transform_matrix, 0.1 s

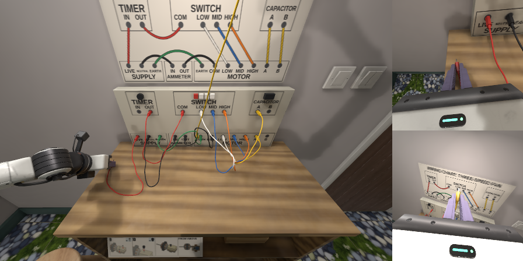R 446 -79 1504, 92 25 -31, 26 -96 0, 12. L 532 380 877, 64 10 -77, 16 -99 0, 13. Base. Head 1 35. Camera 158 1 1323, 82 1 -57, 2 -100 0
right matrix: 0.298 0.263 0.917 0.446 0.080 -0.965 0.251 -0.079 0.951 -0.001 -0.309 1.504; gripper: 0.012
left matrix: 0.756 0.159 0.635 0.532 0.119 -0.987 0.105 0.380 0.644 -0.003 -0.765 0.877; gripper: 0.013
base: 0.000 0.000 0.000
head: 0.016 0.610

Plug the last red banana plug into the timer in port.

right matrix: 0.299 0.263 0.917 0.446 0.080 -0.965 0.251 -0.079 0.951 -0.001 -0.309 1.504; gripper: 0.000
left matrix: 0.761 0.159 0.629 0.532 0.119 -0.987 0.105 0.382 0.637 -0.005 -0.771 0.875; gripper: 0.000
